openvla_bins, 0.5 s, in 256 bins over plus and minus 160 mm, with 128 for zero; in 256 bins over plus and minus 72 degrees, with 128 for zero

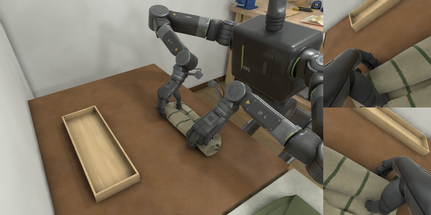R 36 17 972, 9 86 50, -86 32 -39, 53, tips 15 9 124, 24 78 126, 7 76 126, -10 40 66, -22 39 60. L 137 118 836, -5 72 69, 86 -32 39, 53, tips 15 -8 124, 24 -77 125, 7 -75 125, -10 -40 66, -22 -39 60. Base. Camera 619, -3 -80 -60

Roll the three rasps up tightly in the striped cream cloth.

128 128 128 128 128 128 101 128 128 128 128 128 128 128 125 127 128 128 128 128 128 128 128 128 128 128 128 128 101 128 128 128 128 128 128 129 132 128 128 128 128 128 128 128 128 128 128
